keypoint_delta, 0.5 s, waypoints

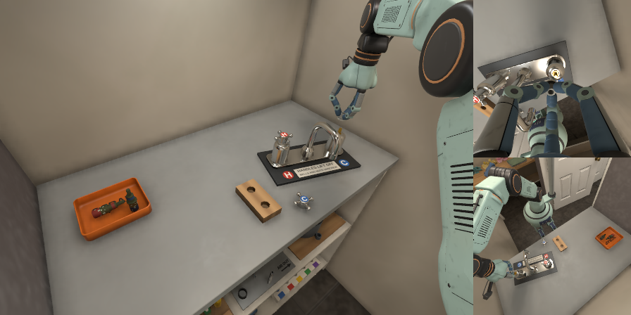R 341 333 623, 0 100 0, 89 0 -45, 9, tips 0 -14 145, 9 5 146, -11 6 146. Base. Camera 490, 3 64 77, 100 -5 0

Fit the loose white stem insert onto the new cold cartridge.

R508522502508500496492500504t500515491i480490487m520488486 B499500500
